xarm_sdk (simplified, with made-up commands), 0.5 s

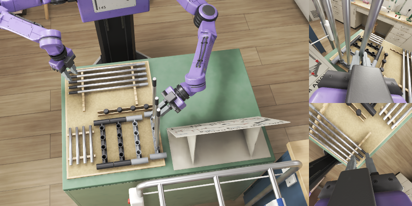R 445 -247 175, 14 15 -98, 73 -69 0, 30. L 704 55 163, 33 -86 -39, -94 -35 0, 11. Base. Camera 1274 -91 1357, -46 12 -88, 23 97 1
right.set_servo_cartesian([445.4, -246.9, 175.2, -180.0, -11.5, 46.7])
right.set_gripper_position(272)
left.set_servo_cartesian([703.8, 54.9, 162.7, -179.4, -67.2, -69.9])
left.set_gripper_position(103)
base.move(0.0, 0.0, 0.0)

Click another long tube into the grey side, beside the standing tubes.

right.set_servo_cartesian([445.3, -247.0, 175.2, -180.0, -11.5, 46.7])
left.set_servo_cartesian([703.0, 55.8, 117.7, -180.9, -67.7, -68.5])
left.set_gripper_position(4)
base.move(0.2, 0.0, 0.0)
